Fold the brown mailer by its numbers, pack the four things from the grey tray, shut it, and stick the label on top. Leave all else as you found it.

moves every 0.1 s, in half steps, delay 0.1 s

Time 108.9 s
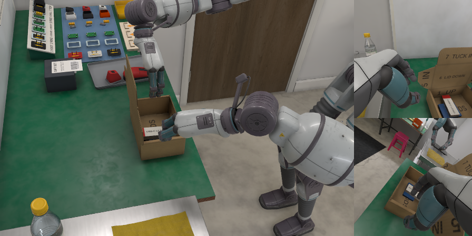C543 R488701511500600500525500403061t522518653i530598654m506599655e551667616 L510679429469580551593514534031t521467653i529417655m506416655e657670374

R473502603e515484562
R472504601e516482560
R470508599e518486551
R467510598500502500500e517488543
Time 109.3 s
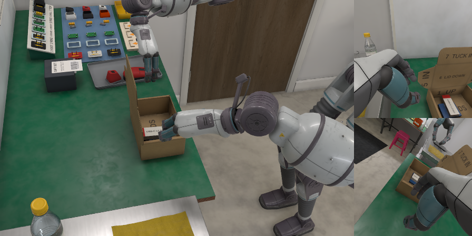C543 R482702536500600500524500403061t522518653i530598654m506599655e555664629 L510678429469580551593514534031t521468653i529417655m506416655e657670374

R462520595e516488537
R457524593502502499500
R454528589502502499500
R456528581500504500500
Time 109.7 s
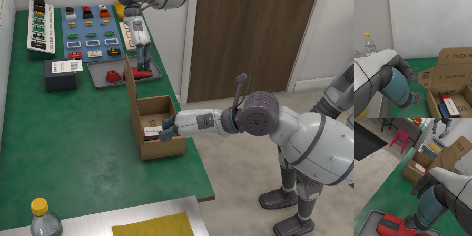C543 R474707553500600500523500403061t522518653i530598654m506599655e557662635 L510679429469581551593514534031t521467653i529417655m506416655e657670374

R474520550
R490506516
hold
hold
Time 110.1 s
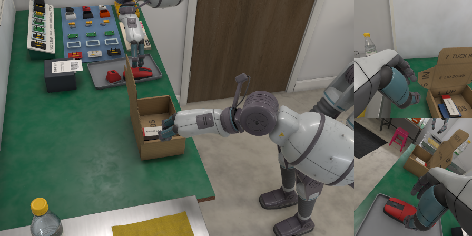C543 R471709560500600499522499402061t522518653i530598654m506599655e558662636 L510679429469581551593514534031t521468653i529417655m506416655e657670374

hold
hold
R500538500502498499500t500497501i500503501m500503500
R501574497t500495501i500505501m500505500
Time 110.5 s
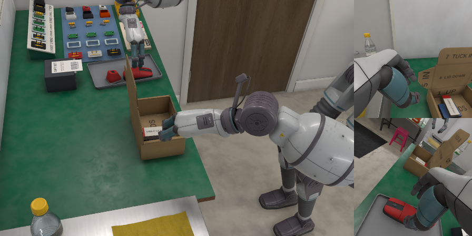C543 R470711560500600500522500402062t521517653i530599654m505599655e558662635 L510678429469581551593514534031t521467653i529417655m506416655e657670374

R502574499500498500500i500504500
R499546504
R496518516
R497506524
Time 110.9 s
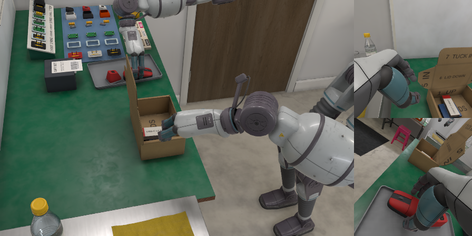C543 R470723562500600500523500403070t521513654i530603655m505604655e559667633 L510679429469581551593514534031t521468653i529417655m506416655e657670374

R494502527e499490511
R496510520
R497516511
R499520504
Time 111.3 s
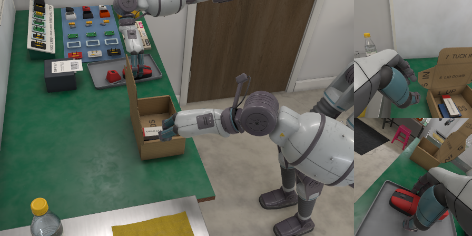C543 R470725565500600500523500403070t521513654i530603655m505604655e559666635 L510679429469581551593514534031t521468653i529417655m506416655e657670374

R500514500
hold
hold
R500500500
Rt500502499i500498500m500498500
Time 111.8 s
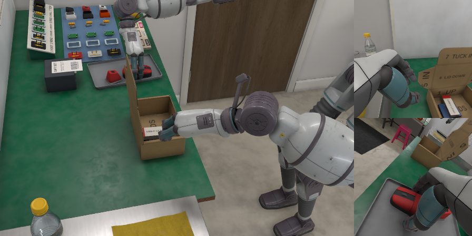C543 R469727566500600500523500403068t522514653i530602654m505603655e560666634 L510679429469581551593514534031t521468653i529417655m506416655e657670374

Rt500505499i500495500m500495500
Ri500495500m500495500
Rt500505500i500495500m500495500
Rt500504500i500495500m500495500
Rt500504500i500495500m500495500
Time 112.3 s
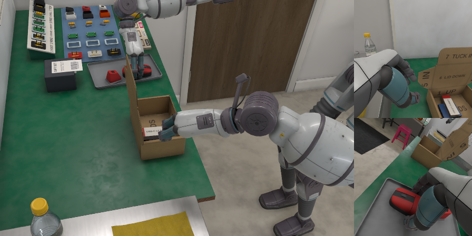C543 R469727566500600500523500403058t522519653i530597655m506597655e560666634 L510679429469581551593514534031t521468653i529417655m506416655e657670374

Rt500503500i500495500m500494500
Rt500499500i500499500m500499500
Rt500508499i500496499m500498499
Rt501516498i500491499m500496499
Rt501522497i500488498m500494498
Rm501493498
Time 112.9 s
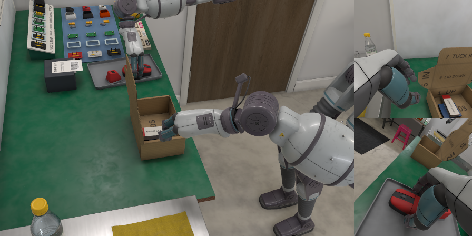C543 R469727566500600500523500403052t522522653i530594654m506595655e560666634 L510679429469581551593514534031t521468653i529417655m506416655e657670374

Rt501521497i499486498m501491498
Rt501521496
Rm500491498
R500496500
R498474501
R498444501
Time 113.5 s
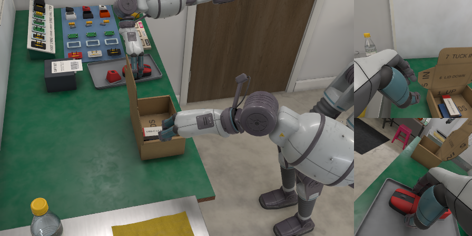C543 R469723566500600500523500403052t522522653i530593655m506594655e559666635 L510679429469581551593514534031t521467653i529417655m506416655e657670374

R503414497
R510400484
R523420451500498500500e489478504
R539454417
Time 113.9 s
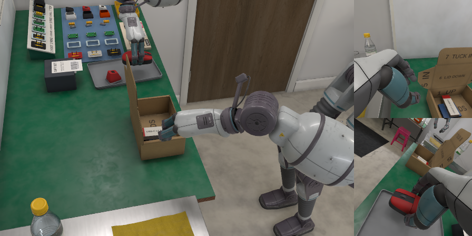C543 R473705558499600500524501403052t522522653i530593655m506594655e558660637 L510679429469581551593514534031t521468653i529417655m506416655e657670374

R545478400
R542486397499498498500
R540492398
R535492397
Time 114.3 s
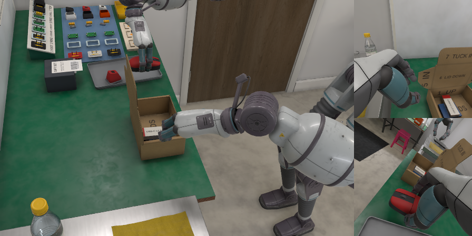C543 R481703539500600501525501403052t522522653i530593655m506594655e555664630 L510679429469581551593514534031t521467653i529417655m506416655e657670374

R529494397e480510450
R524498394e477508444
R521500393e479510438
R521500393e479512433
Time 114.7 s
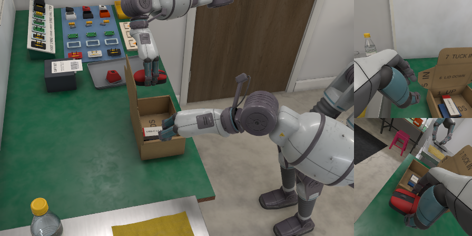C543 R486702516501600501525501403052t522522653i530593655m506594655e551666618 L510679429469581551593514534031t521468653i529417655m506416655e657670374

R519498394e481508431
R522502395501498502500
R522496395
R521496393
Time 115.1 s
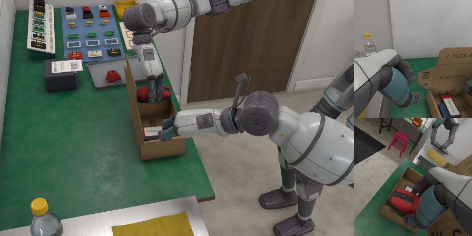C543 R491702490500600501526501403052t522522653i530593655m506594655e546667602 L510679429469581551593514534031t521467653i529417655m506416655e657670374

R524512394
R521530404
R511560442498500501500
R504582484e515528489
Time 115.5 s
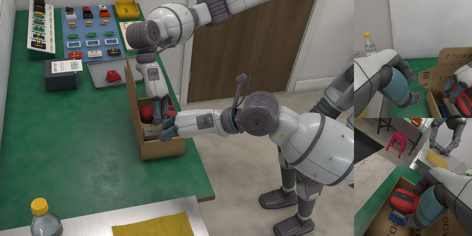C543 R494711473500600501526501403052t522522653i530593655m506594655e546670587 L510679428469581551593514534031t521467653i529417655m506416655e657670374

R500572506
R498540507
R499516503
hold
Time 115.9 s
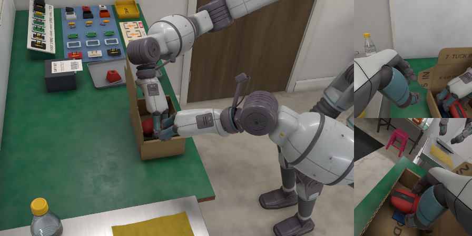C543 R494720474500600500526500403052t522522653i530593655m506594655e548674587 L510679429469581551593514534031t521467653i529417655m506416655e657670374

hold
hold
Rt501516498i500489499m500494499
Rt500505500i500496500m500498500
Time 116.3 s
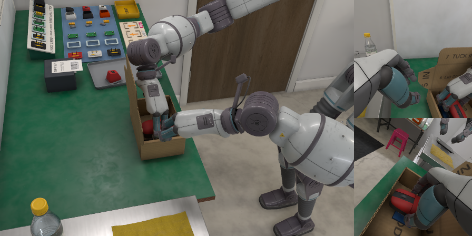C543 R494720474500600500526500403052t522522653i530594655m505595655e548674587 L510679429469581551593514534031t521468653i529417655m506416655e657670374

Rt500499500i500501500m500501500
hold
Ri500501500m500501500
Rt500500499i500501500m500501500
Rt500498500i500503500m500503500
Rt500494500i500507500m500506500
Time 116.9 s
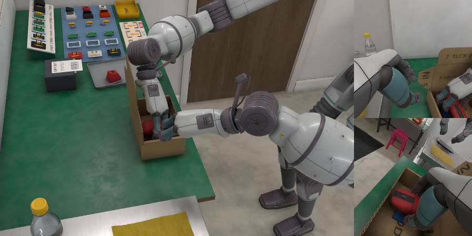C543 R494720474500600500526500403057t521519653i530596655m505597655e548674587 L510679429469581551593514534031t521468653i529417655m506416655e657670374

Ri500505499m500504499
Rt500497500
R500496500
R500482500
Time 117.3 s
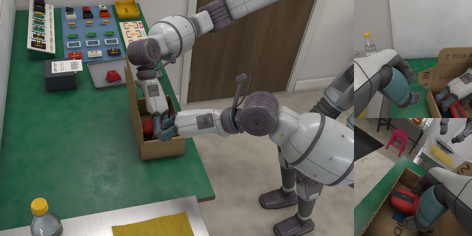C543 R494719474500600500526500403066t521514653i530601654m505601654e548674587 L510679429469581551593514534031t521468653i529417655m506416655e657670374

R500462500
R498430501
R499408509
R491426545500498500500
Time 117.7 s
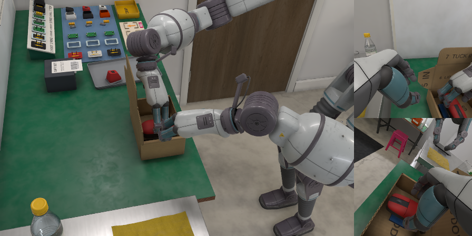C543 R494703475499600500526500403067t521514653i530601654m505601654e545669589 L510679429469580551593514534031t521468653i529417655m506416655e657670374

R483466587500496500500
R479494607499494498500e507490575
R476502606
R477504601501496497500
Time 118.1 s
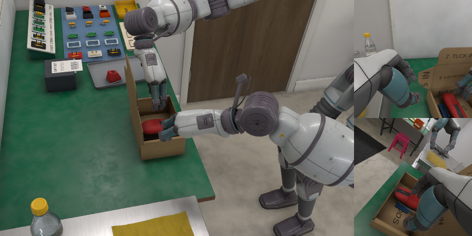C543 R490701495500600500529500404067t521514653i530601654m505601654e547667604 L510679429469580551593514534031t521467653i529417655m506416655e657670374

R481504600502494499500
R481502600502494499500
R479502603502494499500
R479502601500494500500
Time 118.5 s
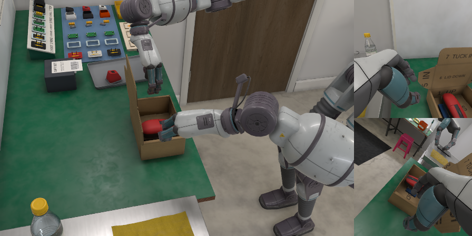C543 R485702520499600500533500406067t521514653i530601654m505601654e550665617 L510679429469580551593514534031t521468653i529417655m506416655e657670374

R474504600499494503500e516484558
R464508595497492505500e511482549
R450508589495488510500
R435514574492486515500
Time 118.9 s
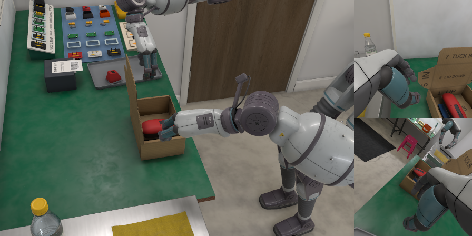C543 R478703538495600497539499408067t521514653i530601654m505601654e553663627 L510679429469581551593514534031t521468653i529417655m506416655e657670374

R423520563489484520500
R417522551489482524500
R414522541487480527500
R415524537487480527500
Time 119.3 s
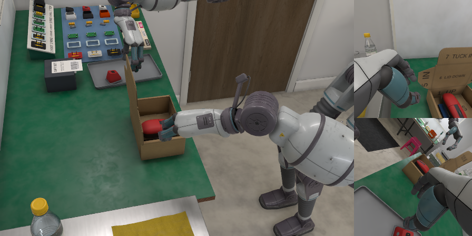C543 R460707549480597486551498414067t521514653i530601654m505601654e552662625 L510679429469581551593514534031t521468653i529417655m506416655e657670374

R421524535489482526500
R450514522493490517500
R483504505498496507500
hold
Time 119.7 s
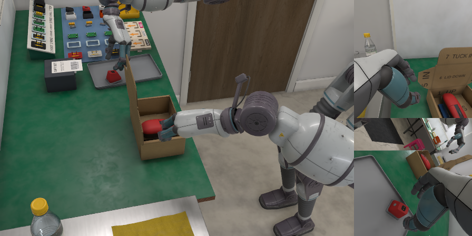C543 R449710554471593478559499419067t521514653i530601654m505601654e549661621 L510679429469581551593514534031t521467653i529417655m506416655e657670374

hold
R500500500
hold
hold
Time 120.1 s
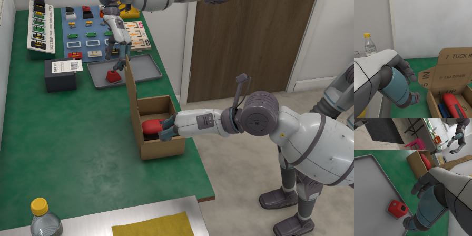C543 R449710554470593478559500419067t521514653i530601654m505601654e549661621 L510679429469581551593514534031t521468653i529417655m506416655e657670374

R498502501
hold
hold
hold
R500538500500502500500t500505500i500496500m500497500
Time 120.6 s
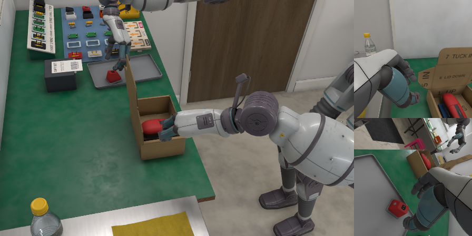C543 R449710554470593478559500419067t521514653i530601654m505601654e549661621 L510679429469581551593514534031t521467653i529417655m506416655e657670374

R500574500500504500500t500506500i500495500m500496500e508522493
R502580499i500495500m500496500e508522491
R498552501t500504500i500496500m500496500
R500526500i500498500m501500500
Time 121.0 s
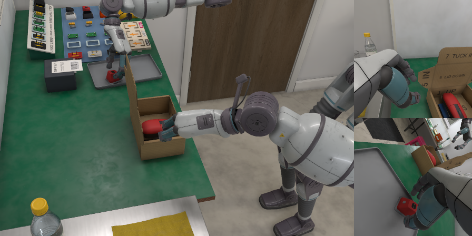C543 R448724554470593479558500418056t521520653i530596654m505597654e550665618 L510679429469581551593514534031t521467653i529417655m506416655e657670374

Rt500499500i500500501m500500501
Rt500501500i500500501m500500501
Rt500506500i500496500m500497500
Rt500500501i500499500m500499500
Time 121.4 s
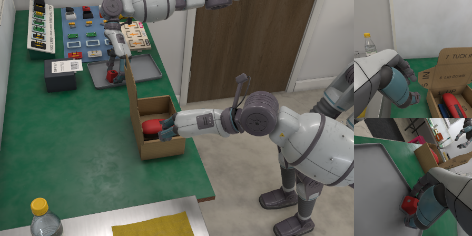C543 R449725554470593479558500418053t521522653i530595655m506596655e550665618 L510679429469581551593514534031t521468653i529417655m506416655e657670374

Rt500499500m500499500
Rt500501500i500497500m500497500
Rt500505500i500495500m500495500
Rt500505500i500494500m500495500
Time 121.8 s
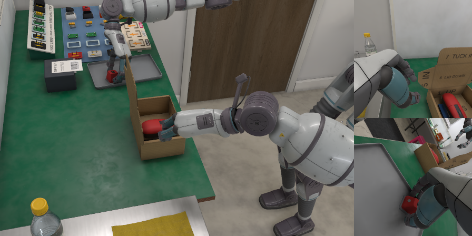C543 R449725554470593479558500418045t522525654i530590655m506591655e550665618 L510679429469581551593514534031t521468653i529417655m506416655e657670374

Rt500505500i500495500m500495500
Rt500504500i500495500m500495500
Rt500504500i500494500m500495500
Rt500505500i500494500m500495500
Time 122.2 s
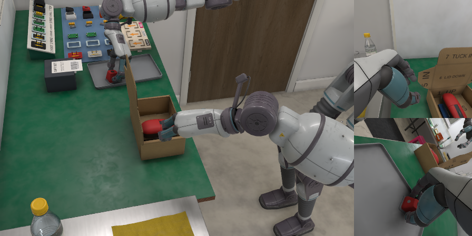C543 R449725554470593479558500418035t522529654i530584655m506585655e550665618 L510679429469581551593514534031t521467653i529417655m506416655e657670374

Rt500501500i500499500m500495500
Rm500495500
Rt500502499i500497499m500499499
Rt500508498i500494499m500499499
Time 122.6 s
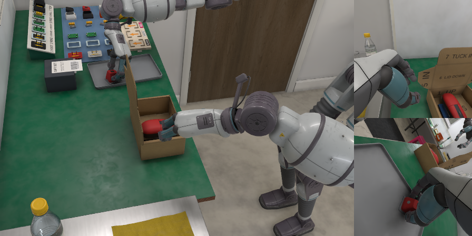C543 R449725554470593479558500418033t522529654i530583655m506582655e550665618 L510679429469581551593514534031t521467653i529417655m506416655e657670374

Rt501514497i500491498m500498499
Rt501517497i500490498m500496499
hold
Ri500489497m500495498
hold
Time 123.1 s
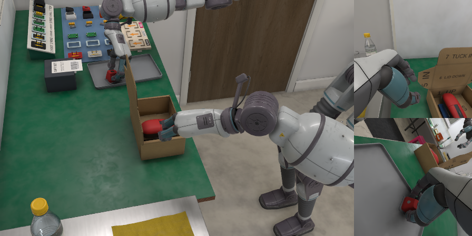C543 R449725554470593479558500418031t521532653i530583655m506583655e550665618 L510679429469581551593514534031t521467653i529417655m506416655e657670374

hold
hold
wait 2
R502500499
hold
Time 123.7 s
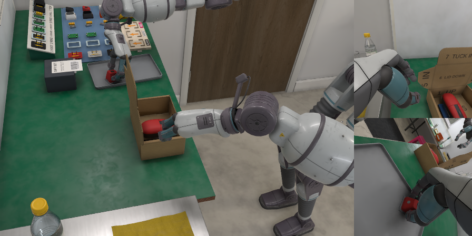C543 R449725554470593479558500418031t521531654i530582655m505582654e550665618 L510679429469581551593514534031t521468653i529417655m506416655e657670374

hold
hold
R498474501
R498444501500502500500
R506416498499508498500
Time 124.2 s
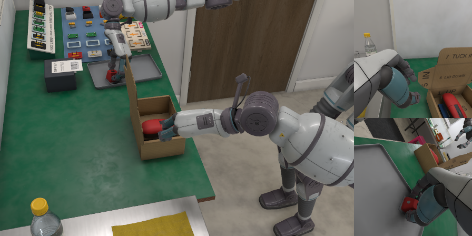C543 R449719554469593479557500418031t521531654i530582655m505582654e550664620 L510679429469581551593514534031t521467653i529417655m506416655e657670374

R517412493500514494500
R528428489501522491500
R539456484500530487500e522498544
R543482483500534485500e526506544
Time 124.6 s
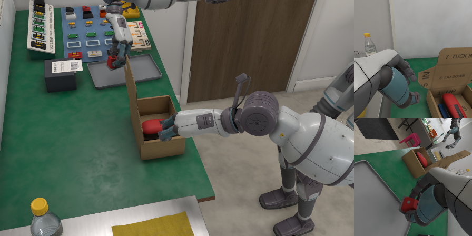C543 R455705552472595485543498410031t521531654i530582655m505582654e553662628 L510679429469580551593514534031t521468653i529417655m506416655e657670374

R540490481500534487500
R542496481500534485500
R540494481500534485500
R541494483500534487500
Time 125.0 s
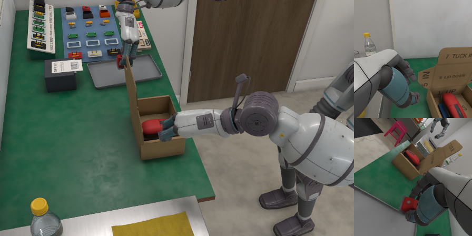C543 R462703548478597491521496402031t521531654i530582655m505582654e559664636 L510679429469580551593514534031t521467653i529417655m506416655e657670374

R541494483500534487500
R540494481500534487500
R540494479500534487500
R540494475501534489500
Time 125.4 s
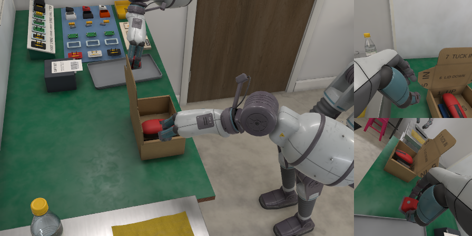C543 R473702544487599497491496400031t521531654i530582655m505582654e563664642 L510679429469580551593514534031t521468653i529417655m506416655e657670374

R541496471501536489500
R541496464501536491500
R541494458503536495500
R540496446506536498500
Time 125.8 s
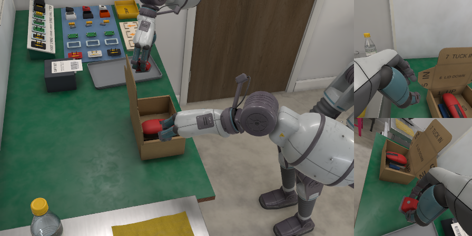C543 R481701538492600501468499405031t521531654i530582655m505582654e566666643 L510679429469581551593514534031t521468653i529417655m506416655e657670374

R538498432507534502500
R532500415509532510500
R528500401513530515500
R526500394514530519500
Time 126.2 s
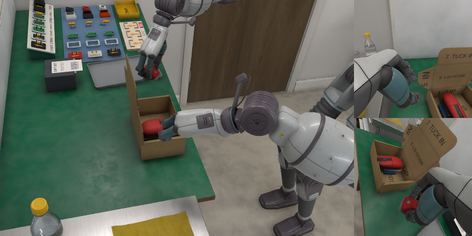C543 R489701520488599511443502418031t521531654i530582655m505582654e562671632 L510679429469581551593514534031t521467653i529417655m506416655e657670374

R523500390515528521500t502515496m501496499e462528390
R523500386515528521500e462524376
R522508389514526519500
R510548417511518515500
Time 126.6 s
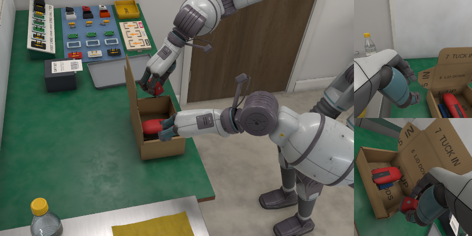C543 R493701496479595524426501432031t521531653i530582655m506582654e554677607 L510679429469581551593514534031t521467653i529417655m506416655e657670374

R495588456509510510500
R485602486e519532480
R485592498e520524496
R490568503e516518504
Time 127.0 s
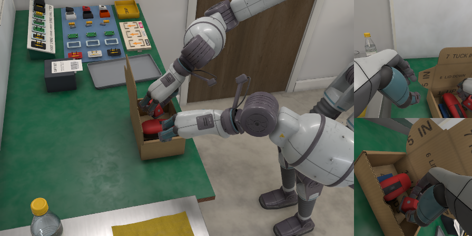C543 R491720491476593529423501436031t521531653i530582655m506582654e557684600 L510679429469581551593514534031t521467653i529417655m506416655e657670374

R499542503e512512505
R501520502e505506503
hold
R501502502500500500500
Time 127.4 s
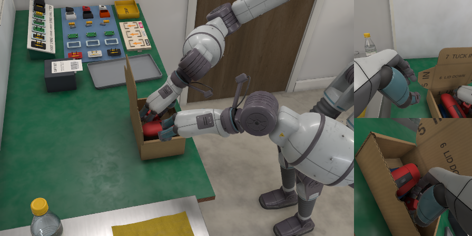C543 R491726491476593529423500436031t521531653i530582655m506582654e559686600 L510679429469581551593514534031t521468653i529417655m506416655e657670374

hold
Rt502511498i499492498m500497499
Rt501504500i500497500m500499500
Rt500499500i500501500m500501500
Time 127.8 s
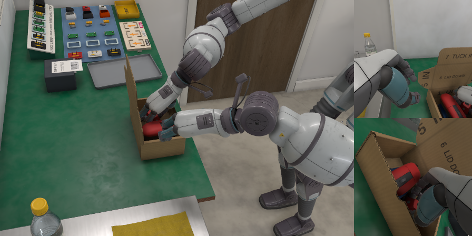C543 R491725491476593529423500436031t522531653i530583655m506582654e559686600 L510679429469581551593514534031t521468653i529417655m506416655e657670374

hold
Ri500501500m500501500
Rt500499500i500501500m500501500
Rt500498500i500503500m500503500
